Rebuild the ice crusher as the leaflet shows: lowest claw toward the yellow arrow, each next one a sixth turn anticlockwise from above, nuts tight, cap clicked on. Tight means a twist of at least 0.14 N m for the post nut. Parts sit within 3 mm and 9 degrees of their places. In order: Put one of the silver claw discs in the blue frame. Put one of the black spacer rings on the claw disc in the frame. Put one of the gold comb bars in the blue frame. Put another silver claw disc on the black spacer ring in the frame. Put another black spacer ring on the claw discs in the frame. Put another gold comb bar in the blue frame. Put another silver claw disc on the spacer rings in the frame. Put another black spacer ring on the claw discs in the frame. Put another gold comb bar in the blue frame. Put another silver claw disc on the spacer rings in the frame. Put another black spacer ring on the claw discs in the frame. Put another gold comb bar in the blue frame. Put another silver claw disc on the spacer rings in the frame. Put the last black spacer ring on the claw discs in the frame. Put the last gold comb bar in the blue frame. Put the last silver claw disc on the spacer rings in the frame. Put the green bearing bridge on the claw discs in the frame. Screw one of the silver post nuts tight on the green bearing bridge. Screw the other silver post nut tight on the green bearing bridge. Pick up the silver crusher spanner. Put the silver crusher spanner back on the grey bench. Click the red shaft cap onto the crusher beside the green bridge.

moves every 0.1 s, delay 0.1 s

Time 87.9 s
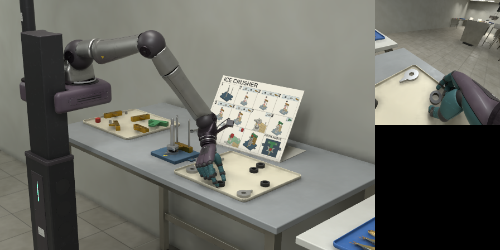C517 R530695725541589479454500411027t515517624i515576625m506543575r490540567l478539559e470579754

hold
R499500501499500501500
hold
hold
R499500500500500500500
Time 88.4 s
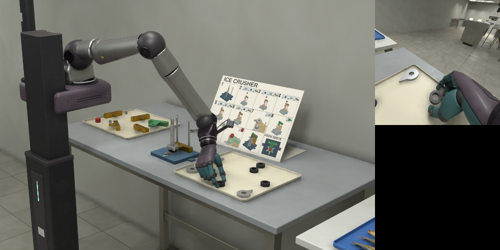C517 R530695725540589478454499411027t516517624i515576625m506543575r490540567l478539559e470579754

Rt499500501
hold
Rt498500501
Rt498500500
Rt498505500i500497500
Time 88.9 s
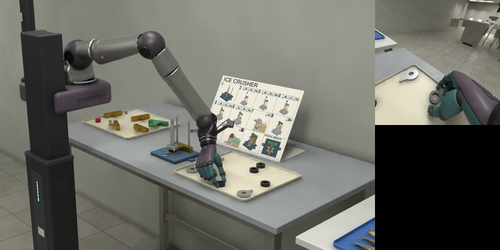C517 R530695725540589479454500411027t516518625i515576625m506543575r490540567l478539559e470579754

Rt499513499i500488500
hold
Rt499504499i500498500r500500499
Rt499507498i501495498m500500498
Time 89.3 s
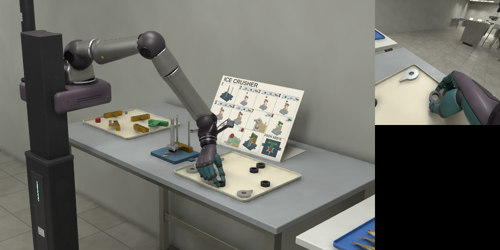C517 R530695725540589479454499411016t516525625i515569626m506544575r490540566l478539559e470579754

Rt500512497i502489497m500500497r500500497l501500497
Rt500516496i502485496m500500497r500500497
Rm500500497r500500497
Ri501486496m500500497r500500497l501500498
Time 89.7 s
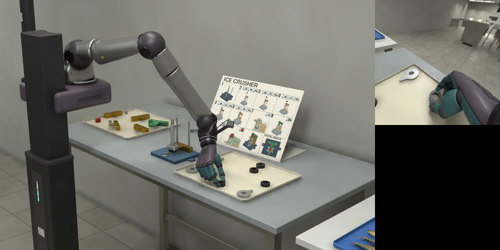C517 R530695725540589479454499411014t516526624i516568625m506544571r490540563l479539556e470579754

Rt500515496m500500497r500500497l500500498
Rm500500497r500500497l500500498
Rm500500497r500500497l500500498
R499499501
R497493504m500500497r500501497l500501498
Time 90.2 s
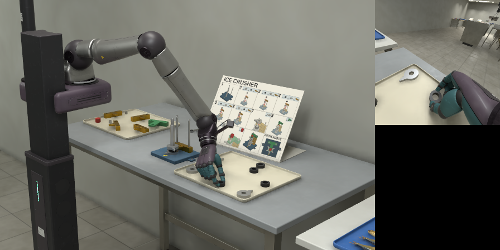C517 R530695725540589479454499411014t517527624i515568625m507544567r490540559l479540554e470579754

R494485509t499513497i502487497m500500497
R487476522t500508498i502492498l500501498
R479471535t500506499i501494499m500501498r499501499l500501499
R472469546m500501499r499502500
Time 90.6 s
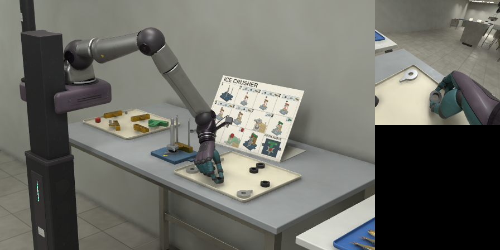C517 R526689731540589479454499411015t515526624i515568625m507544564r490541557l478541551e469571756

R468468552t501508498i501492498m500501500
R466468555t501510498i501490498r500502500e493465516
R466468556t501512497i502489497r500501499
R466468556t501513497i502487497m500500499
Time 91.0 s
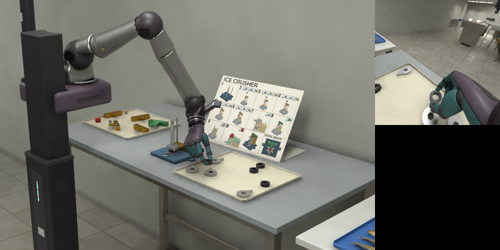C517 R517679748540589479454499411015t516526624i515568625m507545564r490543557l478541551e466558762

R467467556t501514496i502486496
R467467557t501515496i502485496
R466467557e493474522
R466468557501500500500
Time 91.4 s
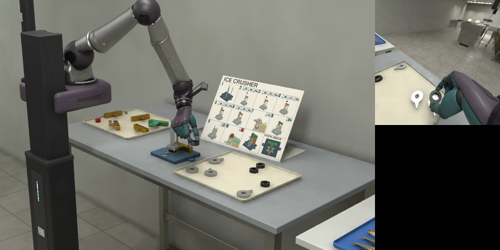C517 R505667768540589478454499411014t516527624i515568625m507545563r490543556l478541551e464548771

R466468556
R467468556
R467469554
R472480547e499491523
